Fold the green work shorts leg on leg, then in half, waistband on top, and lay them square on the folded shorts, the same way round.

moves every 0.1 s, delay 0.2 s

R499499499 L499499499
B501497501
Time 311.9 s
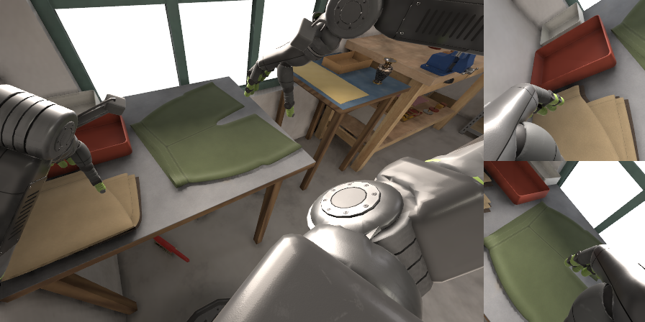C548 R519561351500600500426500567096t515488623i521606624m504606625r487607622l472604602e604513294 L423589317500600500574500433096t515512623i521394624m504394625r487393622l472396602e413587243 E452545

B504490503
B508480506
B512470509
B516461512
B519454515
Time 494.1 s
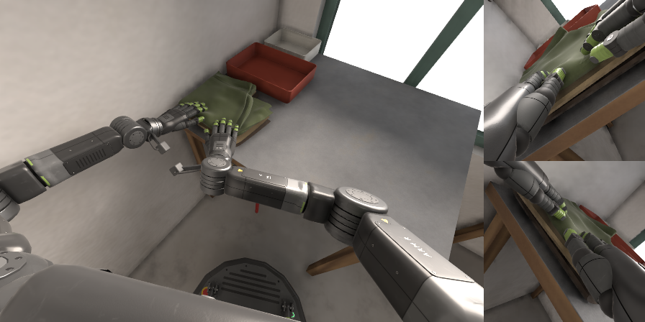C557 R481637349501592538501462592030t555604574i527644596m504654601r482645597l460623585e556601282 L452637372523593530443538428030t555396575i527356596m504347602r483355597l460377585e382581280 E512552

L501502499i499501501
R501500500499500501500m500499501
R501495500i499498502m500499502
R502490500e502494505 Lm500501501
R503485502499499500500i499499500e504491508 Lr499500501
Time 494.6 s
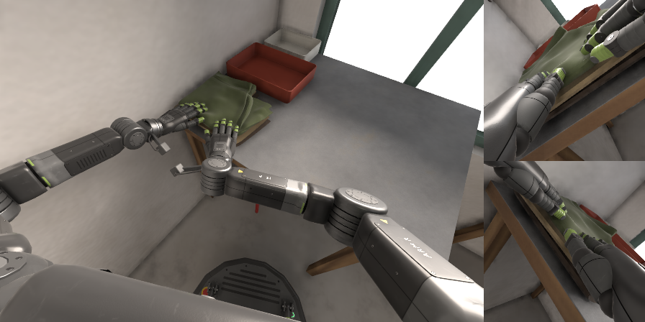C557 R481637349501593538501462593030t555604574i527644596m504654601r482645597l460623585e556601282 L452637372524592530443538428030t555396575i527356596m504346601r483355597l460377585e382582280 E512552

R504483503i500500499e506486511
R504482505499498500500m500500499e507482513 Lm500501502
R504482506499498500500m500500499e506482512 Lr500501500
R505484510499497500500 Li500501502r500499499
R506485514499496500500 Lr500500499l499501501
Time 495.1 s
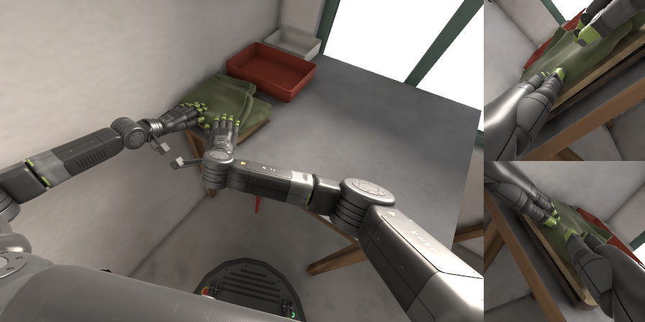C557 R482631350500593537500463593029t555604574i526643597m504653603r482645597l460623585e558596285 L452637372524592530443539428030t555396575i527356596m504346601r482354597l460377585e382582280 E512552

R509485523499494500500e511477513 Li500502502r500501501
R512486531499492500500e514471515 Li500501500
R516488541499491500500e513472513
R517491545499491500500e508480509 Li500501501l500501501
R517493546500492501500e504483507
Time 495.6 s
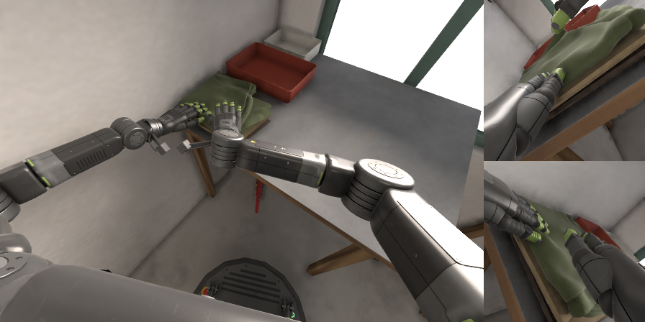C557 R485624359498594535492465593029t555604574i527643597m504653602r482645597l460623585e563587291 L452637372524592531443539428030t555396575i527357597m504346602r482355597l459377585e382582280 E512552

R516496544500492501500 Li500502502m501502501
R516500543500492500500 Ll501501501
R516503542500492500500
R515505538501492500500
R513506532501493501500 Ll500501502
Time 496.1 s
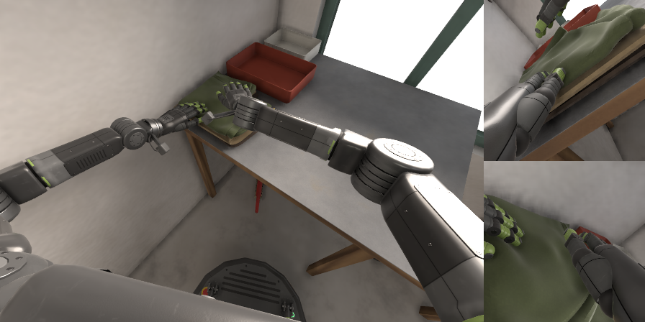C557 R492622381493594533479467592029t555604574i527643597m504653602r482645597l460623585e564578295 L452637372524592531443539428029t555396575i527357597m505347602r482355597l460377585e382582280 E512552

R509508522501495501500 Lm500501502
R507509515501497501500
R504511509 Li500501502r501501501l500501501
R504512507 Ll500500499
R503513505 Li500501502
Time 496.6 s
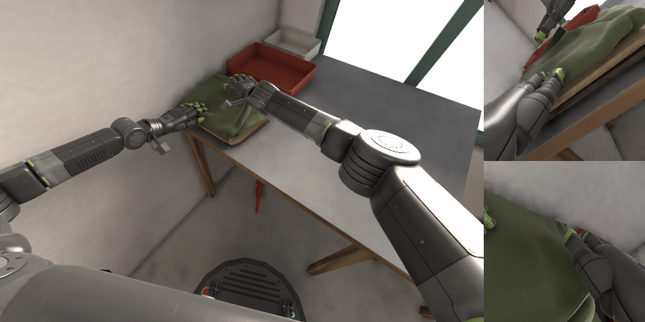C557 R498627396489594532470466589029t555604574i527643597m504653602r482645597l460623585e556575296 L452637372524592531443539428029t555396575i527357597m505346602r482355597l460377586e382582280 E512552

R503513504 Lm499502501r500501501l500502501
R502514503500500500500
R502513502
R501512500 Lm500501502
R501510499 Ll500501502
